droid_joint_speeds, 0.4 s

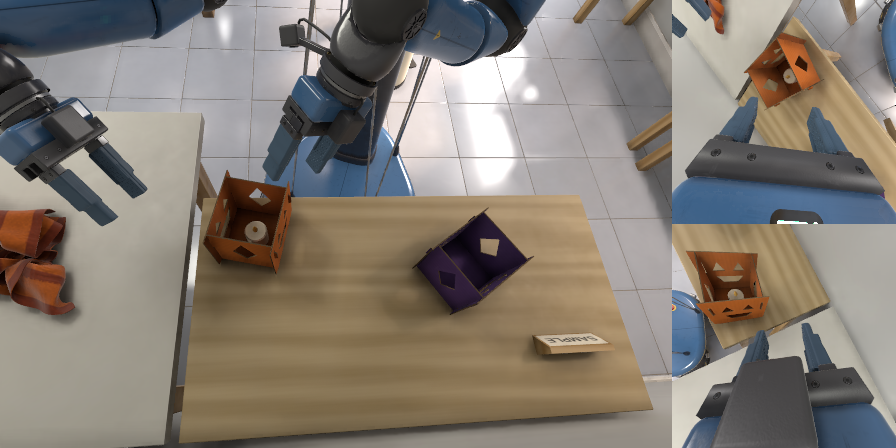R joints 25 14 98 49 -102 -106, 546 -249 182, 34 66 -68, 91 -4 41, 50. L joints -36 0 124 1 -92 86, 433 -44 192, 42 -33 -85, -64 55 -53, 70. Torso joints 731. Base. Camera 686 41 620, -39 -2 -92, -24 97 8

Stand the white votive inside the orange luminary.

[0.00, -0.01, 0.01, 0.00, 0.00, 0.00, 0.47, 0.00, -0.01, 0.01, 0.00, 0.00, 0.00, 0.25, 0.000, 0.000, 0.000, 0.000]
